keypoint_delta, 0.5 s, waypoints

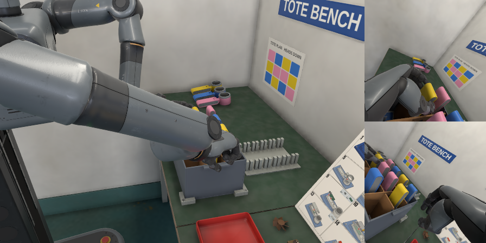R 100 439 551, 27 94 22, 74 -35 58, 18, tips 17 29 123, 25 64 124, 6 64 124, -13 41 66. L 35 461 851, 93 33 17, 19 -3 -98, 45, tips 17 -16 124, 26 -77 125, 6 -77 124, -13 -41 65. Base. Camera 1403, 0 50 87, 100 1 0

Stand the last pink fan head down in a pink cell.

R500500500503498503497501498t500500500i500500500m500500500r500500499 L490462504506479512502492500t500500500i500500500m500500500r500500501 B500500500
